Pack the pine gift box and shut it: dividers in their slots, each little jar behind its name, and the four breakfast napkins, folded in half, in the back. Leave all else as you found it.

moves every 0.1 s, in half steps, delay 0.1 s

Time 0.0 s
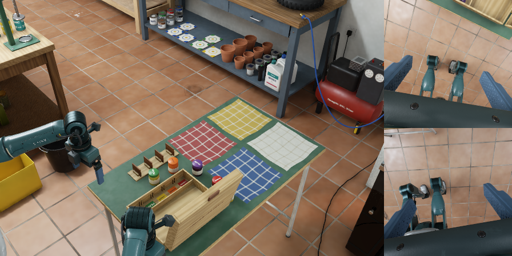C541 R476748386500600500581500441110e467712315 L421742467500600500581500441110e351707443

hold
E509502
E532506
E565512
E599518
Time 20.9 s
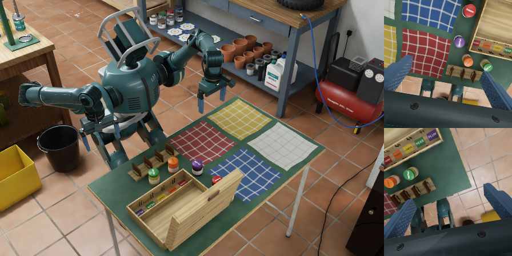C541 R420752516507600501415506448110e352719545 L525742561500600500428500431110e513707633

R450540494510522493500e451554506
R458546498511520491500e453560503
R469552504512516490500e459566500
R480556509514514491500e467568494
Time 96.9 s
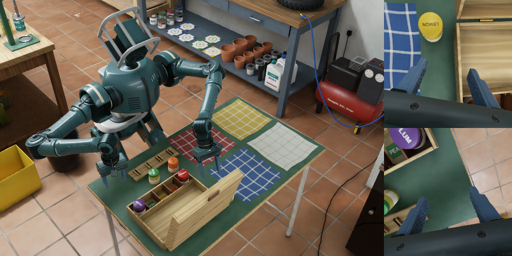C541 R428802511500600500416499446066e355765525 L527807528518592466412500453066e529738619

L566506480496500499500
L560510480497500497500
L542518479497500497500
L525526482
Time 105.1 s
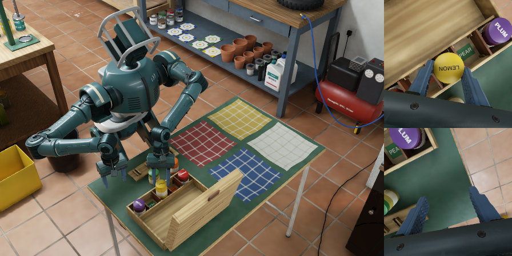C541 R428802511500600500416499446066e355764525 L473812517499591458400500503045e509742603

L499510501
L500510500
L500510500
L500510500
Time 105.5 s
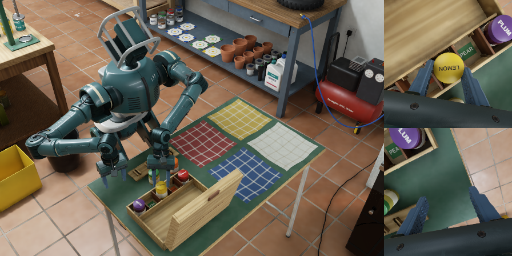C541 R428802511500600500416499446066e355764525 L473815517499591458400500503045e509743603

L500510500
L500510500
L500510500
L500510500
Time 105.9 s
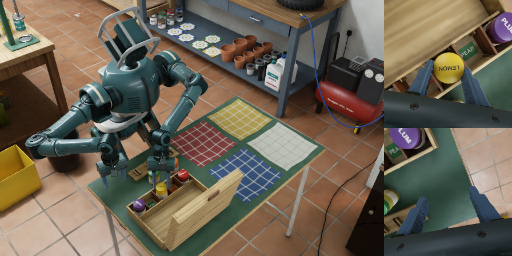C541 R428802511500600500416499446066e355764525 L473817517499591458400500503045e509744603

L500510500
L500510500
L500500500
hold
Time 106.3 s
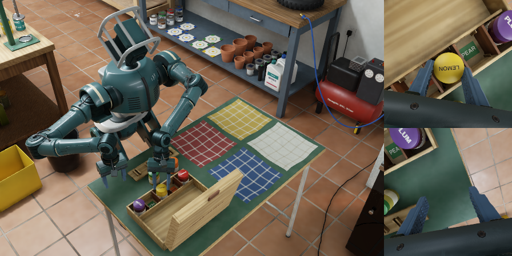C541 R428802511500600500416499446066e355764525 L473818517499590457400500503045e509745602

hold
hold
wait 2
L500500500500500500515
hold
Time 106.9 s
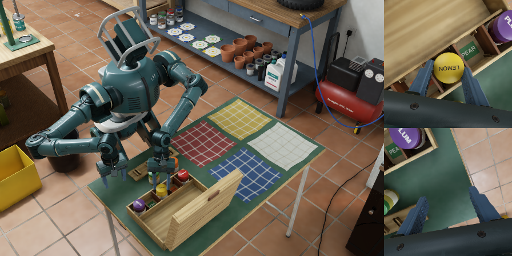C541 R428802511500600500416499446066e355764525 L473818517499591458400500503045e509745602

L499500501
hold
hold
hold
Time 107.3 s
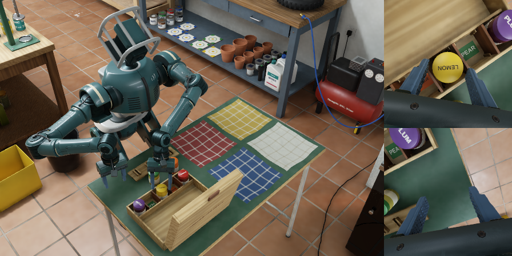C541 R428802511500600500416499446066e355764525 L472818517499591458400500503060e509745602

L500492500
L500482500
L500464500
L503452503500498500500
L512440517501490501500
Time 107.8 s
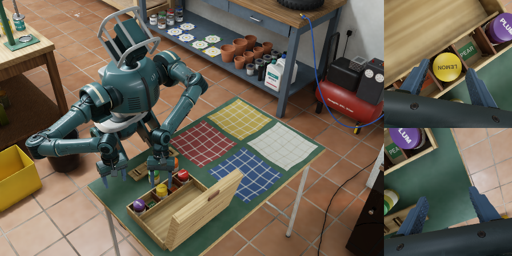C541 R428802511500600500416499446066e355764525 L472815517499591458400500503060e510744603

L524442533506480503500
L532458547507472504500
L537480554509468505500
L540492560509466505500
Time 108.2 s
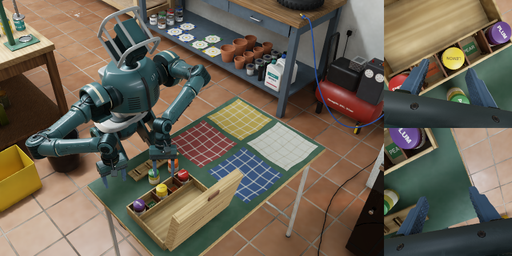C541 R428802511500600500416499446066e355764525 L477804523503592460400499491060e513735608

L540496560509464505500
L540498560509464505500e521468533
L540498560509464505500
R501500501500502500500 L538498561510466507500
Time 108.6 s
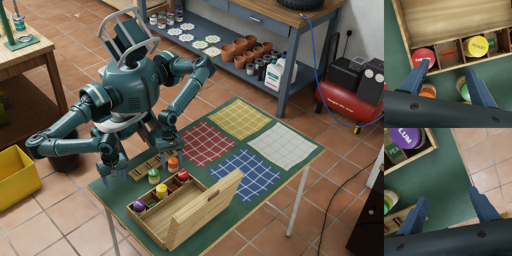C541 R428802511500600500416499446066e355764525 L485803535508594467406496466060e519729615

R504500504500506500500 L538498561511466505500
R510500510500510500500 L538498561510466504500
R515502514500516500500 L537496560509466505500
R520502516500520500500 L537496560509464505500e518480539
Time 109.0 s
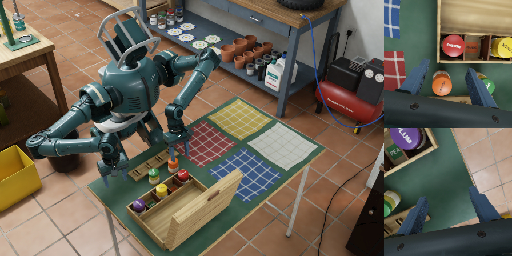C541 R429802512500600500414500449066e356764524 L493802548512596476418496443060e524724623

R523502519500524500500 L538498558510464504500e517480538
R525502521500528500500 L538498561510464504500e518484539
R526502522500530500500 L538498561509466505500e521486542
R526502522500528500500 L534498560507466507500
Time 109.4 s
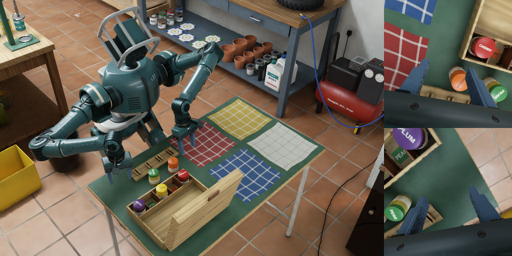C541 R433803516500600500406500465066e360765522 L501801560514598485436497424060e528720631

R525500523500528500500 L534498557507466507500
R525502523500528500500 L531502557506464508500
R526502522501528501500 L530504556503464508500
R526502522501530501500 L527504553502466510500
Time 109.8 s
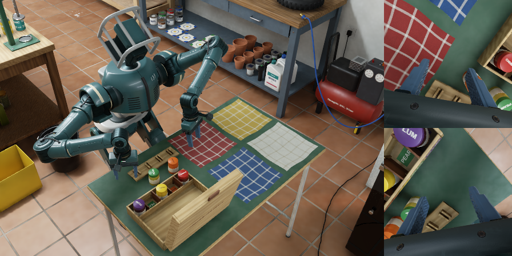C541 R439803521500600499401500485066e365765520 L509801573511599492457498410060e533719641

R526502522500530500500 L525504552502466510500e520498552
R526502522500528500500 L527506550500466511500e517498552
R526502522500528500500 L527506550499466510500e518504556
R526502522500528500500 L525508549499466510500e529518560
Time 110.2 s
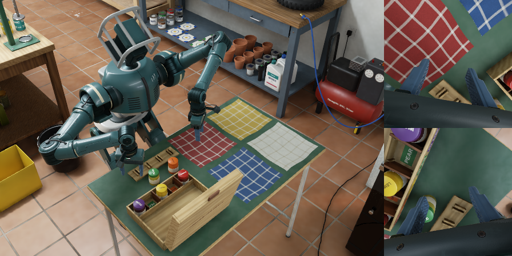C541 R444803525499600500400499506066e371766518 L514802584506600495481496402060e537718652

R526502522500528500500 L525508549499466510500e534532563
R526500522500528500500 L524506550499466510500e534538566
R525502523500530500500 L525506552499464510500e530542570
R525502523500530500500 L525506549500464511500e526546571
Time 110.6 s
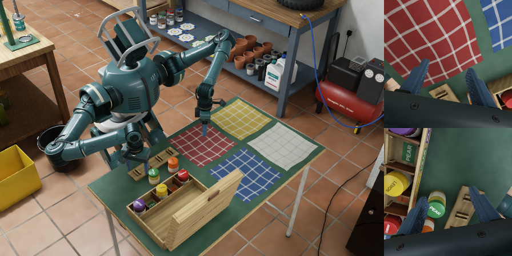C541 R449804530499600500404499527066e377765516 L520803594499600494506494400060e544724665

R526502522500528500500 L525508549500466511500e520548572
R526502522501528499500 L525506549499466510500e513542573
R526502522500528500500 L525506549499466510500e509542572
R526504522500528500500 L525506549499466510500e505548573
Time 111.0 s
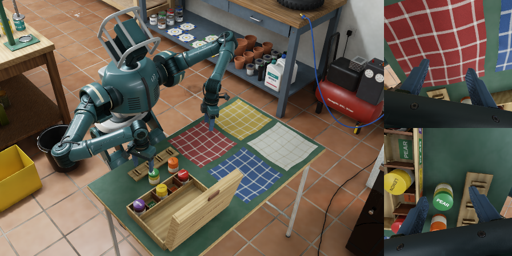C541 R455804535500600500411500546066e384766515 L525805604493599492532495405060e548733680

R526504522500528500500 L527508547499466510500e499548574
R525508523500528500500 L524506547499466510500e493546571
R523514522500528500500 L524506545499466510500e490550565
R519526515500520500500 L521506539500472508500
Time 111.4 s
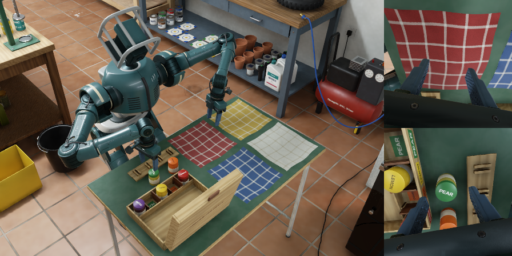C541 R460805539500600500423500564066e390766514 L531806615488599489555497416060e548743695

R510534507500512500500 L516504532500478506500
R503530503 L510502521499486504500
R500520503 L507502513500492503500
R499510501 L506500506501496501500
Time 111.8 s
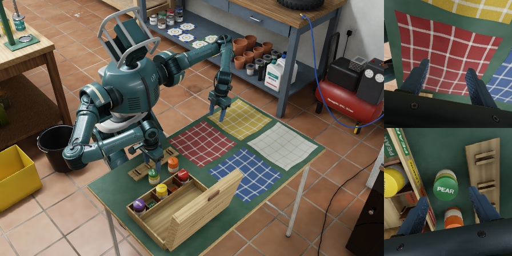C541 R463811542500600500430500571066e393768514 L534807622485598485568499427060e546751705

L501500501
hold
hold
R501502499
R503504497
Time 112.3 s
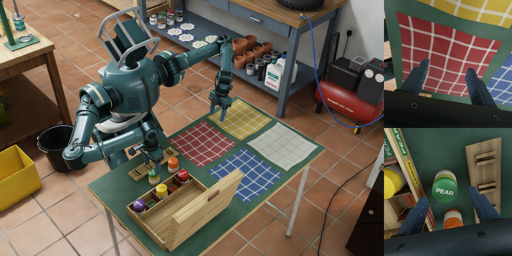C541 R463812542500600500430500571066e393769514 L535807622485598486569500428060e545751706

R503508497
R503510497
R503514497
R504516496
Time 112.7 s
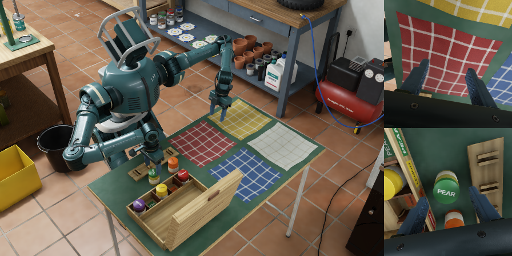C541 R463814541500600500430500571066e393770515 L535807622485598486569500428060e545751706

R503520497
R501520499
R500518500
R500512500
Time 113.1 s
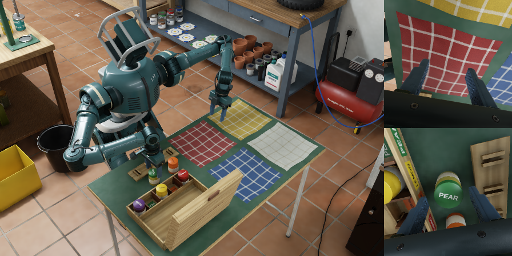C541 R464817541500600500430500571066e393771515 L535807622485598486569500428060e545751706

R500508500
R500506500
hold
hold
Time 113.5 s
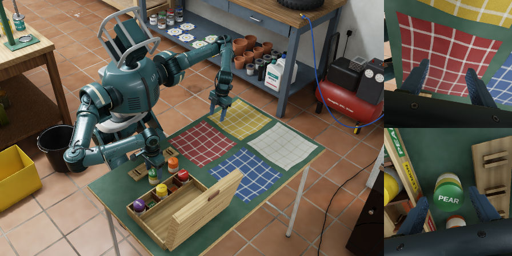C541 R464819541500600500430500571066e393772515 L535807622485598486569500428060e545751706

R500500500501500499460
R500500500501500499460
R500500500500500500460
R500500500500500500460
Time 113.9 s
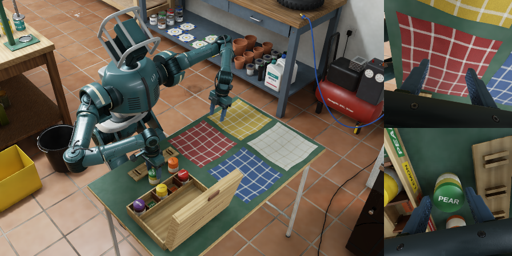C541 R464820541500600501430500571052e393773515 L535807622485598486569500428060e545751706

R500500500500500500490
R500500500500500500490
R500500500500500500490
hold
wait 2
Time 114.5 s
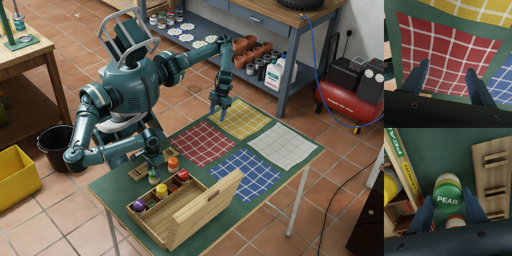C541 R464820541500600501430500571045e393773515 L535807622485598486569500428060e545751706

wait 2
R500494500
R500486500
R501472499e501482499
R500462500e504474498
R500448500
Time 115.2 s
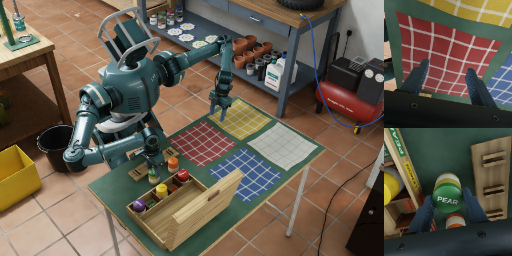C541 R464817541500600501430500571045e393771515 L535807622485598486569500428060e545751706

R500438500499500501500
R501430499
R501434493
R501450470
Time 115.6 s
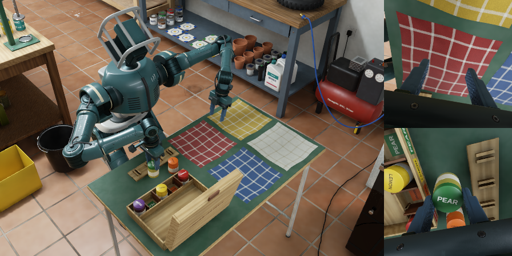C541 R464805541500600500430500571045e394765514 L535807622485598486569500428060e545751706

R500470448
R498488435
R498496432499500499500
R497498431
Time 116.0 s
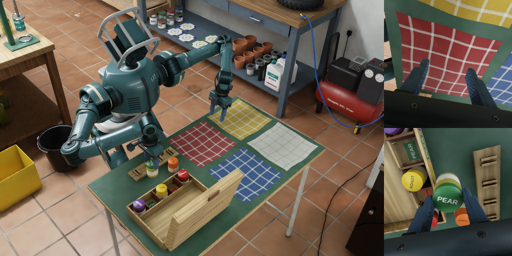C541 R464798532499600500430499571045e393762514 L535807622485598486569500428060e545751706

R498500429
R498500429
R500502431
R498508435
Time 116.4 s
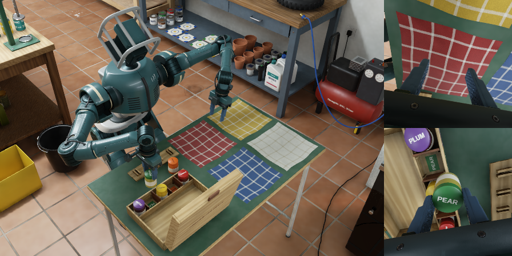C541 R463797517500600500430500571045e390763514 L535807622485598486569500428060e545751706

R498518443
R498528465
R500534486
R500528497
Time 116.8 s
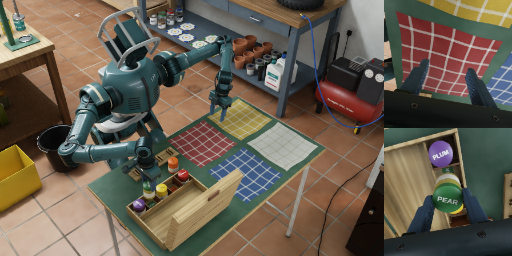C541 R463801506500600500430500571045e390764514 L535807622485598486569500428060e545751706

R500518500
R501508501
hold
hold
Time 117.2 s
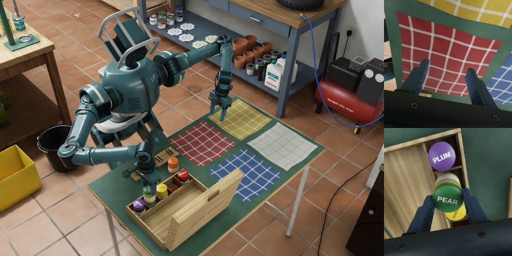C541 R463806505500600500430500571045e389766515 L535807622485598486569500428060e545751706

hold
R499498501
R497500503
R499502504
R497504506
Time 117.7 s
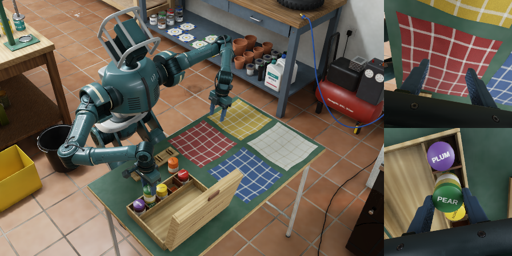C541 R463806506500600500430500571045e389766515 L535807622485598486569500428060e545751706

R497506506
R497510503
R500512500
R500510500
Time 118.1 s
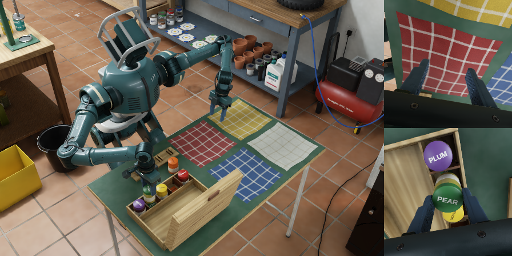C541 R462808507500600500430500571045e388767515 L535807622485598486569500428060e545751706

R500510500
R500510500
R500510500
R500510500
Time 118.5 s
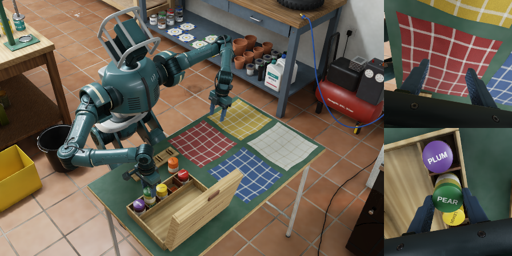C541 R463810507500600500430500571045e388768515 L535807622485598486569500428060e545751706

R500510500
R500510500
R500510500
R499510501
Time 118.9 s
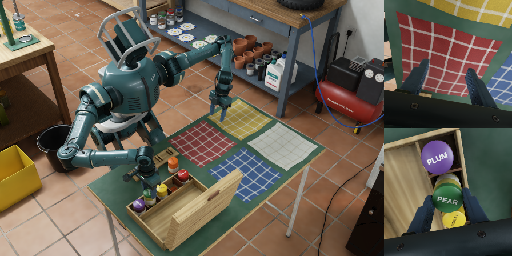C541 R463812506500600500430500571045e388769515 L535807622485598486569500428060e545751706

R500510500
R500510500
R500510500
R500510500
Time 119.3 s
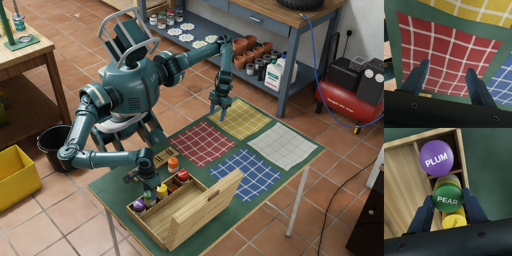C541 R463815507500600500430500571045e388769515 L535807622485598486569500428060e545751706

R500510500
R500510500
R500510500
R500510500
